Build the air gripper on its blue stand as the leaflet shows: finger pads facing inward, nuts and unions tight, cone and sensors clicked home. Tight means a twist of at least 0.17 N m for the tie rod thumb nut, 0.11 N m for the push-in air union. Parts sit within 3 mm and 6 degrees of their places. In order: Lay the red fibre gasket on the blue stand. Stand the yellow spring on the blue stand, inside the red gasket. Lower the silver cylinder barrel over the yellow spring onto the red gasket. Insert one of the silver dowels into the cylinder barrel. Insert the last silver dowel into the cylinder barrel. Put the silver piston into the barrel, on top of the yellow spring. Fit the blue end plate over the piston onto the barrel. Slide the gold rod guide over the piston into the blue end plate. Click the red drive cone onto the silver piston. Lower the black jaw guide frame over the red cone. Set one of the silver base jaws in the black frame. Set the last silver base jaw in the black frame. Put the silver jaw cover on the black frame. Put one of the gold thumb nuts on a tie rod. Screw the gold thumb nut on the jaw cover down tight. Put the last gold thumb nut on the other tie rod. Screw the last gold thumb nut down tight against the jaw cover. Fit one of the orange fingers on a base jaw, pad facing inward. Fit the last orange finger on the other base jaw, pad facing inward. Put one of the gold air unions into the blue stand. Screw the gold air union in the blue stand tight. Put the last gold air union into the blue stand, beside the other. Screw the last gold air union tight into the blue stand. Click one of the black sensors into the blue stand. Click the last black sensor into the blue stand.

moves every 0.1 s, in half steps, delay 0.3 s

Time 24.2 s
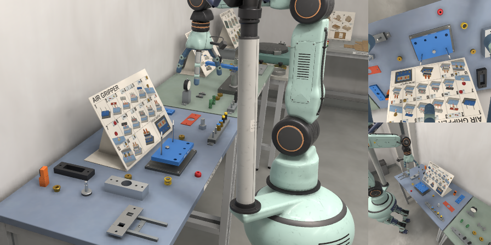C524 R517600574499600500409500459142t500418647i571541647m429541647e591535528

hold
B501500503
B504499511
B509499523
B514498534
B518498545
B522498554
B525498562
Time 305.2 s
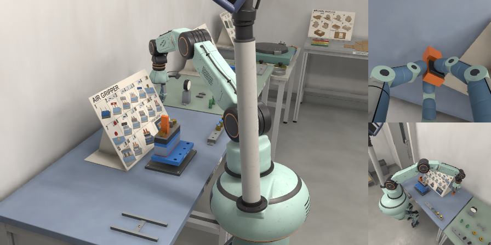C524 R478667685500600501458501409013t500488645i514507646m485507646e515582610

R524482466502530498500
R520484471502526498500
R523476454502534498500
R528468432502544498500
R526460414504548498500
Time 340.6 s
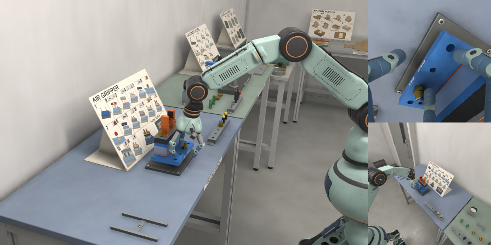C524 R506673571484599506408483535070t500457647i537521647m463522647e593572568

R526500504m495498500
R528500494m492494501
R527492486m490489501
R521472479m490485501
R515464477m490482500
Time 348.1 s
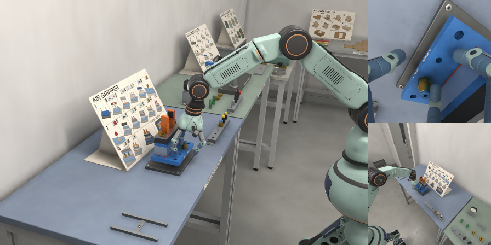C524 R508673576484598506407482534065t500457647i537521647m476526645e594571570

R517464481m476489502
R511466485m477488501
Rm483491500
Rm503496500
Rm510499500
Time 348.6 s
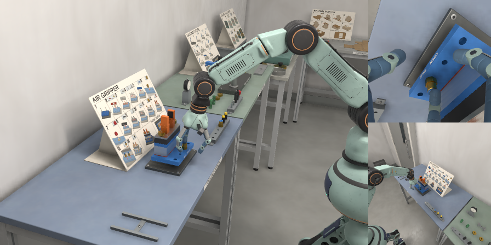C524 R512668572484598506407483533073t500457647i537521647m460526647e598566569

Rt500504500i497498500m505503500
R500496504500496502500t500512500i489494500m511497500
R499492508498492506500t500513500m511495500
R497494516497482512500t500513500i489494500m511494500
R498500526497470518500t500506500i490495500m511494500
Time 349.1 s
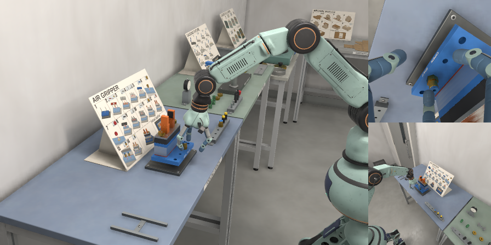C524 R513668572484598506408483534070t500459647i536520647m459523647e599565569

R498502536500460524500t500506500i495497500m511494500
R497502540500456526500t500502500m507496500
R497500540502458528500t500509497i491495496m508496497
R497502538504460530500t500502500i498499500m503499500
R498502530504470524500t500506498i493496497m508495497
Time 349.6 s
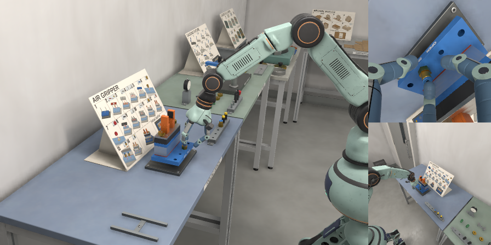C524 R512667578468595499406468510036t500475647i522513647m476514647e603561573

R497502520505480514500t500498501i502501501m500500501
R497500510503490508500i502501501
hold
hold
hold
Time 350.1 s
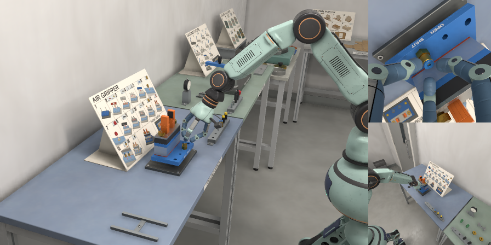C524 R510667586452587490415451483024t500480646i517510645m482510646e607559579

R498512498
R494522498
R492526499
R492524499
R494518498
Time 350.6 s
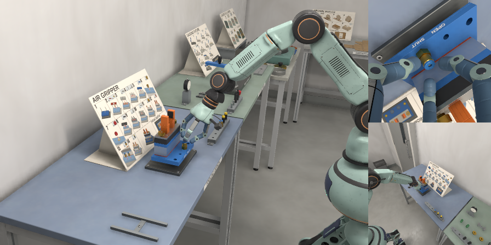C524 R510669586451587490415450483028t500478646i519511646m480511646e606559579

R496510498
hold
R498502500
Rt500504500i496498500m504498500
hold
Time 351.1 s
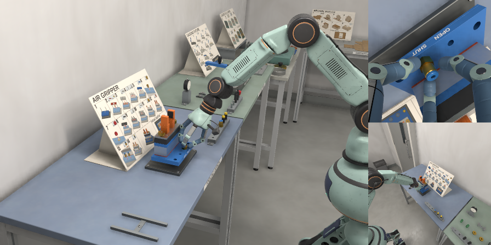C524 R508673586451587490415450483028t500478646i519511646m480511646e603563580

Rt500499500i496498500m504497500
R500500500t500498500i496498500m504497500
Ri496498500m504497500
Ri496497500m504498500
Ri500499500m501500500
Rt500507497i491495494m510495494
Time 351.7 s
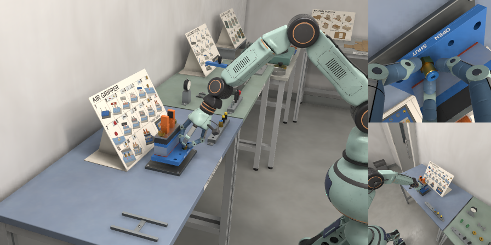C524 R508673586451587490415450483021t500479646i515509646m485509647e603563580

Rt500515494i482490488m519489488
Rt500519490i476486482m525486482
R500500500500502500500t500517491i476487483
R500500500500514500500
R500498498502526500500i477487484
R502498498502532500500
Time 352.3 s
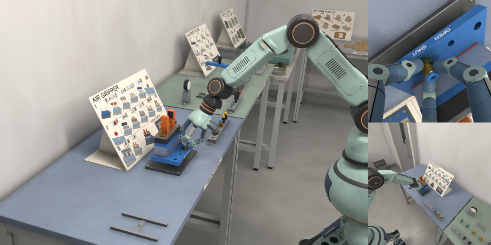C524 R508674586451587490415450483014t500482645i512507646m487507646e603563580

R502498498500534500500
R502500496500534500500t500515493i475490484
R502498496500532502500
R500498498500526502500
R500498498500518500500i474492484m522483483
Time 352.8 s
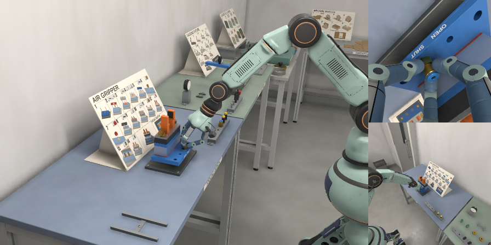C524 R508674586451587502413451503014t500483644i513504645m489508646e603562577

R500498498500512500500
R500498498500512500500
R500498498500512500500i473493484m522482482
R500498498500512502500
R500500498500512502500
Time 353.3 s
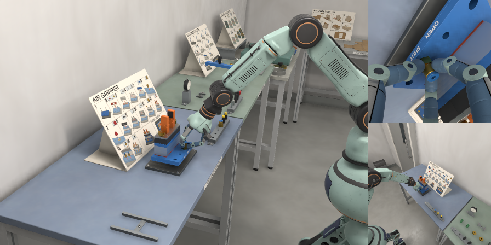C524 R508674586452587511416450520014t500484644i513504645m489509646e603562574

R500500498500512500500i473494484
R500500500500500500500
hold
Ri473495484m523481481
hold
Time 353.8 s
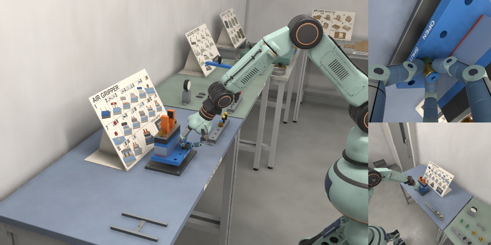C524 R508674585453587516418450529013t500484644i512505645m489509646e602562572

Ri473495484m522481482
Rt500513494i474494485m522484483
Rt500506497i488496494m511491493
Rt500499500i500500501m500499500
Rt500498500i502501500m498501500
Rt500497500i502502500m498501500
Rt500498500i501501499m499500499
hold
Rt500501500
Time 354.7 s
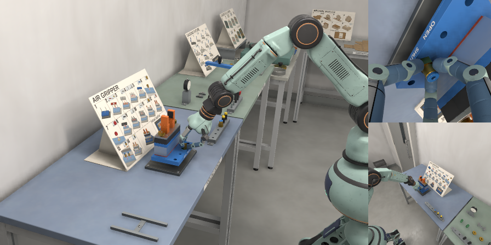C524 R508674585453587515418450527017t500482645i514506646m487510647e602562573

Rt500503500
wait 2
R500500500500498500500t500502499
R500498500500492500500i501501500m499501500
R500496502500484500500
R500496502500476500500
R500498504500468500500
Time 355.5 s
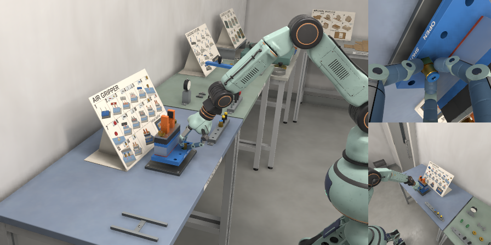C524 R508674585453587515417450527019t500482645i515507645m485510646e602562573

R498500504500464500500
R498500504500460500500
R498500504500456500500
R498500504498460502500
R498500502498476502500
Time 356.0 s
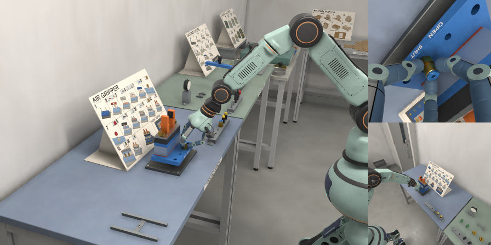C524 R508673586451587504413450506020t500483644i516508645m485511646e603562576

R496500500
R496500500500498500500
hold
R498502500
hold
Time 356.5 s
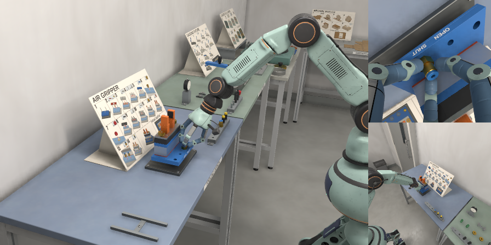C524 R508673586451586490415450484021t500482645i516508645m485511646e603562580

R498504500
Rt500497502i497500501m503496500
Rt500496502
Rm503496500
Rm499500500
Rt500509496i490494494m510494494
Rt500517492i480488487m520488487
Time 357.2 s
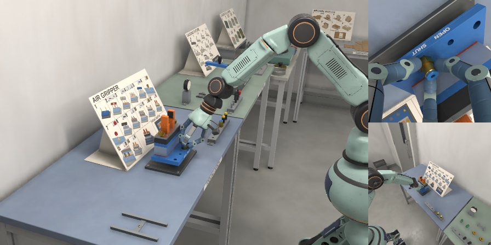C524 R508673586451586490415450484020t500479646i514508647m486509647e603562580

R500500498500502500500t500522489i475485481m527485481
R500500498500514500500
R500500498500528500500t500519490
R500498496502534500500i476485482
R500498496500534500500t500515492i479488485m521488485
R500498496500534500500t500517492i476488484m524486483
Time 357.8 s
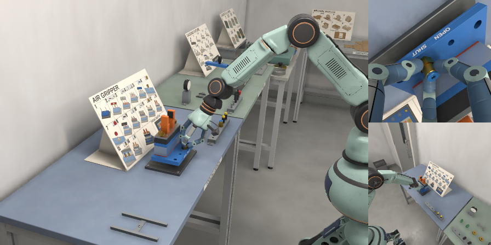C524 R508674586451587492414450487015t500482645i512507645m488507646e603562579

R502498496500534502500i475488483m525485482
R500500496500534502500t500515493i477490486m522485484
R500498496500532500500t500516492i474490483m525482480
R498498498500524500500t500515492
R500500500500516502500t500513493m525480478
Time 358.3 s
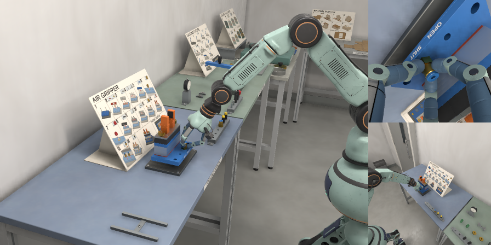C524 R508674586451587508415450515013t500484644i513504645m489509646e603562575

R498500500500514502500t500512494i474492483m526479478
R498500500502512500500
R500500500500500500500i473494483
hold
hold
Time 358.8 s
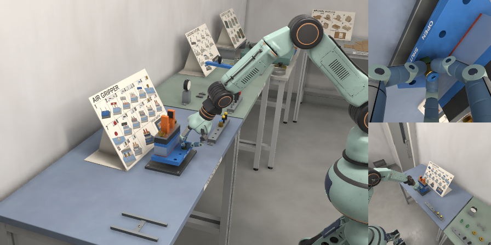C524 R508673585454587518419450532012t500487643i512503644m489511647e602562572

Rt500511495i472495483m525478477
hold
Rt500510496i475493485m524482481
Rt500504498i488497494m511490493
Rt500499500i501500500m499500500
Rt500497500i502501500m498501500
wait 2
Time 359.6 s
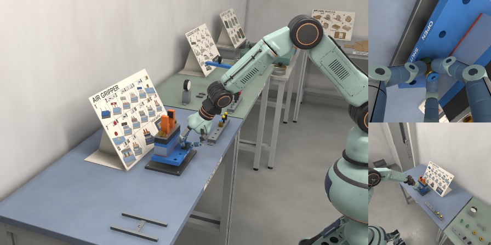C524 R508673585454587517419451531012t500487643i512504645m488511647e602562572

hold
hold
R498498502500492502500t500498501i501501500m499500500
R498498504502482502500
R500498504502474502500
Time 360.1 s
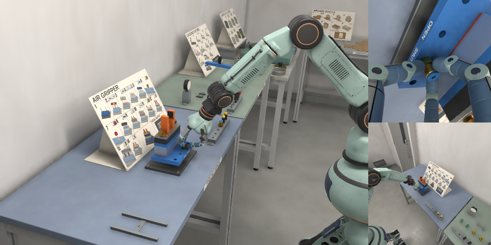C524 R508673585454587518419451532017t500484643i515505645m486513647e602562572

R500500504500468500500t500499500
R500500504500464500500
R498500504500462500500
R498500502500460500500
R498500504500460500500
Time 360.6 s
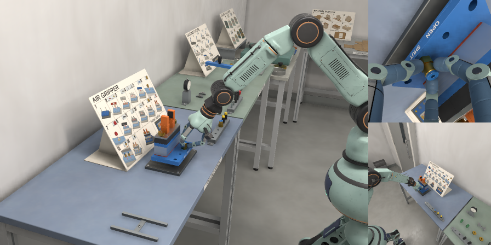C524 R508673586450586508415450513020t500482643i516506645m486513647e603561574

R498498502498464500500i499499499
R498498502498478500500t500501499
R498500500
Rt500502499
hold
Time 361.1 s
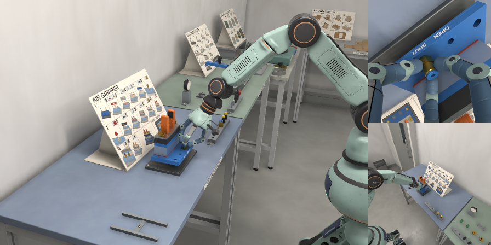C524 R508673586451586491415450485021t500481643i516506645m485513647e603562579

Rt500502499
R500502500t500503499i498500499
Rt500493504i501505502m504494500
R500502500i502505502
Rt500493503m504494499
R500502498t500504499i494497498m507494496
R500502498t500513495i482490491m518488488
Rt500522489i474485482m527483478
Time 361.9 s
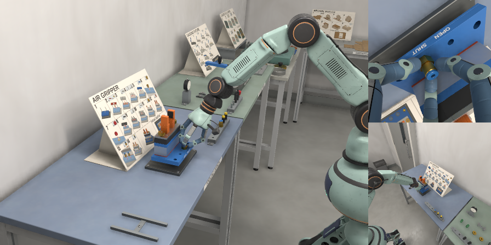C524 R508673586451586490415450483023t500477646i517509646m487509648e603563580

Rt500521489i475485481m529483476
Ri476486482
R502500498500502502500t500519490m528483477
R502500498500514502500
R502498496500528500500t500518491
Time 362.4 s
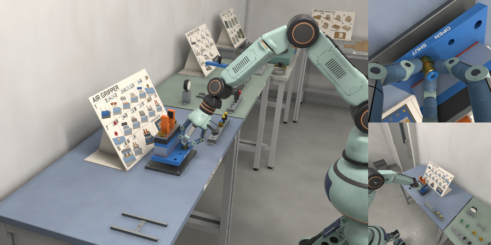C524 R508674586451587490415450483015t500481644i512508645m489507646e603563580

R502498496500534500500
R502500494500534500500
R502500494500534500500i474488482
R502500494500534500500
R502500494500534502500
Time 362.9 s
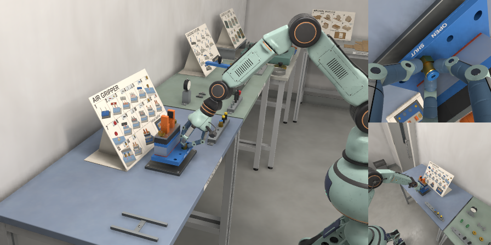C524 R508674586450587500413450500015t500481644i513506645m490507646e603562577

R502498496500534502500
R500500496500536500500t500514493i474491482m527479476
R500500496500534500500t500511495i473492483m527478475
R500500498502524502500
R500500498502516502500i472494482m527477474
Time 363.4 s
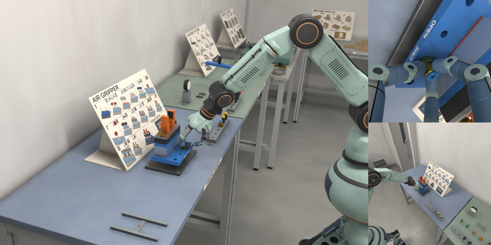C524 R508673586452587515418450527012t500486642i513504644m490510647e603562573

R498500498500514502500
R498500498500512502500t500510495i471496482m527476474
R500500500500498500500
Ri470497482
Ri470498482m526476475
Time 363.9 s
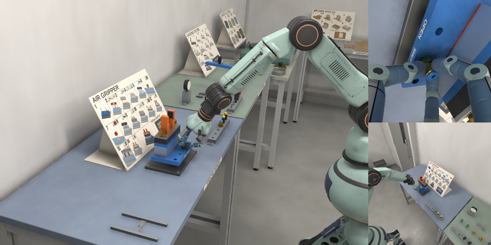C524 R508673585456587524424450542012t500486642i513504644m491510647e601563570

hold
hold
Rt500507497i477499488m521483483
Rt500502499i493500497m506494496
Rt500499500i501501500m499500500
Rt500498500m499500500
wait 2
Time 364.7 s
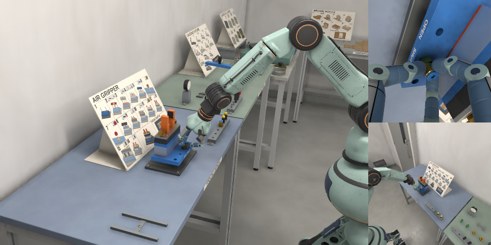C524 R508673585456587523423451540013t500486642i513505644m490511647e601563570

hold
R500498500500492502500t500498501i500501500m500499499
R500498502500482502500
R500498502500474500500
R500500502500466500500
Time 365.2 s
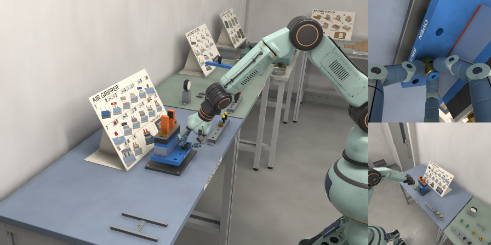C524 R508673585456587523423450540016t500485642i515505644m488512647e601563570

R500500502500464500500
R500498504500464500500m501500499
R500498504500462500500
R500500504500462500500t500501500
R498500502500462500500t500501499i499499499
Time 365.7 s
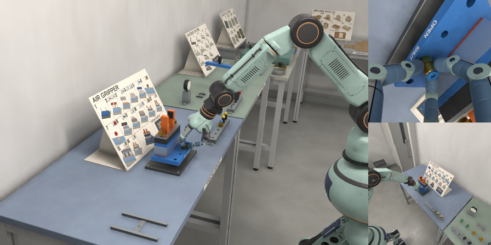C524 R508673586451587512416450520018t500483643i515506644m487511647e603561574

R498500502500462500500
R498500502498468502500
R498500500498482502500m502500500
R498500500500492500500i498498499m501500500
hold
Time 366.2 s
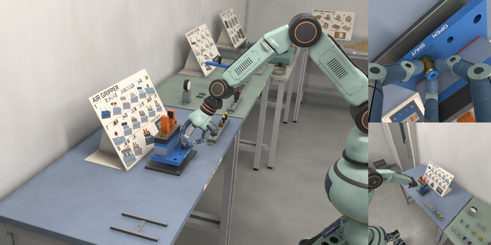C524 R508673586450587495414450490018t500483642i516507644m487511646e603562578

hold
R500502498
Rt500496505i502505503m503494500
Ri503505503m498496500
R500504500t500497504i503505502
Rt500500502m499498499
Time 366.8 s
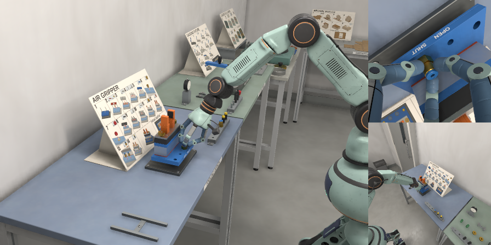C524 R508673586451586490415450482018t500483642i516505644m488512647e603562580

R498506498t500501502
Rt500501502
Rt500502502
Rt500502501
Rt500503501
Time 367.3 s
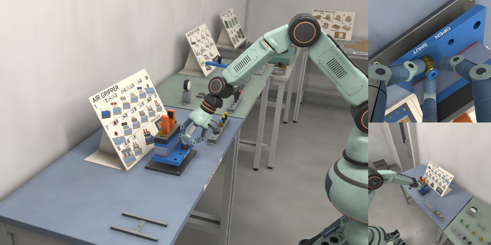C524 R509673586451586490415450482020t500485645i519511647m485509647e603562580

Rt500504500
hold
Rt500505500
hold
Rt500505500
Rt500506499
Rt500507499
Rt500507496i494496497m507496496
Rt500516491i482490491m519489489
Rt500523484i474485483m528484480
Rt500525483i475486483m529484478
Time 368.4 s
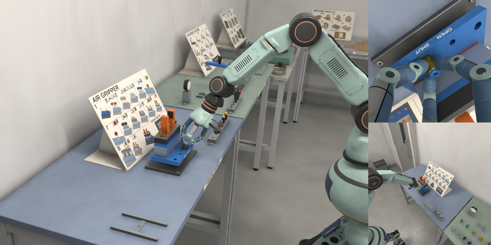C524 R510672586451587490415450482017t500490648i519511646m485509647e604562580

R488506495500502502500t500525484i476488484
R488504495500514502500m528486479
R487504493500528502500i476489484
R487504493500534504500
R487504493500536504500
